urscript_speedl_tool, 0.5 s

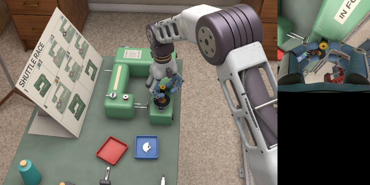R 56 909 801, 6 99 -12, 91 0 42, 24, tips 18 -20 130, 18 20 131, -18 20 131, -18 -20 131. Base. Camera 999, -3 75 66, 100 4 0

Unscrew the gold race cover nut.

speedl(in_tool([0.018, -0.033, -0.001, 0.31, 0.00, 2.03]), a=5)
rq_move(222)
set_thumb([0.000, 0.009, 0.000])
set_index([0.000, -0.010, 0.000])
set_middle([0.000, -0.008, 0.000])
set_ring([0.000, 0.010, 0.000])
set_base([0.000, 0.000, 0.000])
